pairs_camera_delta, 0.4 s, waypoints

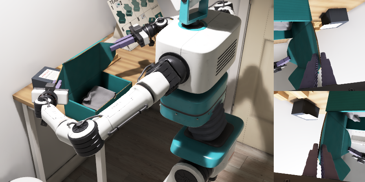R -115 -203 1864, -89 42 -16, 40 57 -72, 8. L -319 -30 1614, 0 -34 94, -100 -6 -2, 9. Base. Camera 1106, 0 -82 -57

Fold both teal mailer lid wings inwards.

R: position x=+5 y=+6 z=-11 rotation rx=+0.0 ry=+9.3 rz=+6.5 grip=+1 | L: position x=+13 y=+0 z=-1 rotation rx=-0.1 ry=-9.3 rz=-6.5 grip=-1 | base forward=+0 left=+0 turn_left=+0.0
